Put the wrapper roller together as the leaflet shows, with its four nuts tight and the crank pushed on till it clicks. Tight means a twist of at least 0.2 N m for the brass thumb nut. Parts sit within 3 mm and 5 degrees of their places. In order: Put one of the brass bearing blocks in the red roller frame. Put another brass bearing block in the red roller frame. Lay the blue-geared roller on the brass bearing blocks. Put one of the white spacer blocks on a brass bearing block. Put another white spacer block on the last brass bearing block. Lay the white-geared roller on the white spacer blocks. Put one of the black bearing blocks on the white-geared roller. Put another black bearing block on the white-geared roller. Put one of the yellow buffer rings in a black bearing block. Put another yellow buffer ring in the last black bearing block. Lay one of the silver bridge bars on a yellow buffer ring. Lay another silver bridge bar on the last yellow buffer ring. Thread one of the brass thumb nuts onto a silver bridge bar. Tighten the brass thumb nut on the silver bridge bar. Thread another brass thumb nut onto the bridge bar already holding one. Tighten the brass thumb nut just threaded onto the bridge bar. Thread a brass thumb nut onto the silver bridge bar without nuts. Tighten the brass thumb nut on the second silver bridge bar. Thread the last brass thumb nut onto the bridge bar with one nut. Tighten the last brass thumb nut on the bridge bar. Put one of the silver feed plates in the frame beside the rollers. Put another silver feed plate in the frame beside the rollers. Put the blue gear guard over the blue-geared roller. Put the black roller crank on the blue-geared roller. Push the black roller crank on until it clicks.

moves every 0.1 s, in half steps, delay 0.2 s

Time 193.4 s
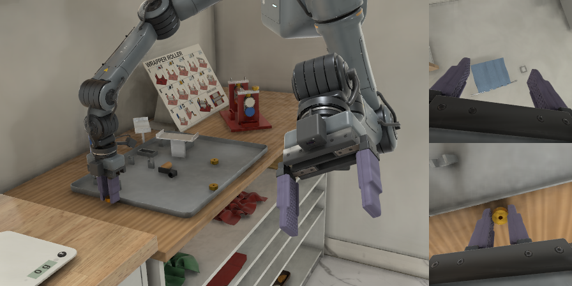C520 R420653563499600500585501447026e456537611 L528574379489554416581456461094e574588494

R541478568500470498500
R551480580500464500500
R554482587500464500500e500460592
R554482587500464498500e510470592
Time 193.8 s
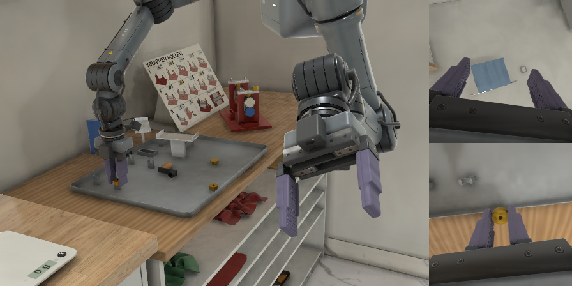C520 R428646575499600500593501464026e453529630 L528574379489554416581456461094e574588494

R552482584500462498500e519480596
R554482587500462500500
R554482587500462500500e532482592
R552482586500462498500e542488594
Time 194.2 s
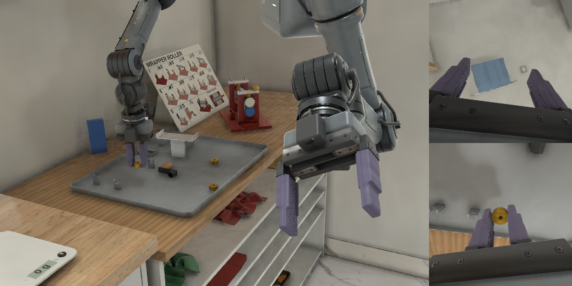C520 R440642594499600500600501492026e457523651 L528574379489554416581456461094e574588494

R554482587500464498500e552492594
R552482586500464500500e559490592
R552482584500462500500e569492592
R552482584500462500500e578494587
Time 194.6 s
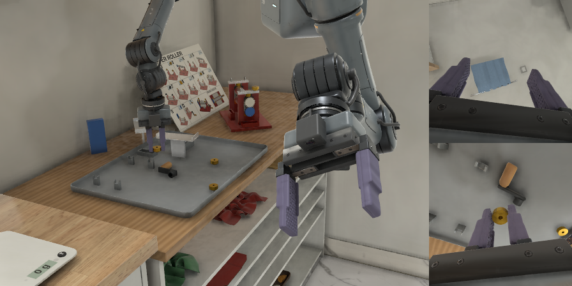C520 R452638613500600499598500521026e468521672 L528574379489554416581456461094e574588494

R554482587500462500500
R554484587500462498500e593490576
R552482586500462498500e598488569
R554484587500462500500e604480562
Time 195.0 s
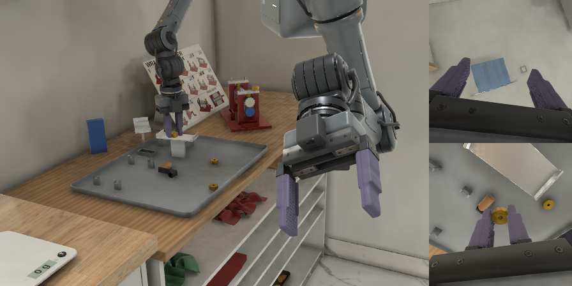C520 R463634632500600499587501549026e487519690 L528574379489554416581456461094e574588494

R552484584500464500500e608482553
R554484585500464500500
R554484587500462500500
R554482587500462500500
